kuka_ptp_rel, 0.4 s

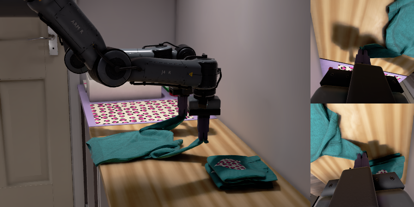R joints 31 -8 -22 56 -57 -85 -11, 512 0 78, 0 0 -100, 100 1 1, 3. L joints 7 1 -1 89 9 -96 -82, 476 254 75, 0 0 -100, -96 -26 0, 3. Torso joints 626. Base. Camera 298 -1395 595, 5 96 -28, 100 -5 1

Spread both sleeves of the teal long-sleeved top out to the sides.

R: PTP_REL {A1 -3.56, A2 1.20, A3 5.38, A4 5.64, A5 -0.51, A6 -3.91, A7 4.56}
R: GRIP(0.0)
L: PTP_REL {A1 -1.72, A2 0.89, A3 2.48, A4 2.69, A5 3.82, A6 -1.44, A7 5.12}
L: GRIP(0.0)
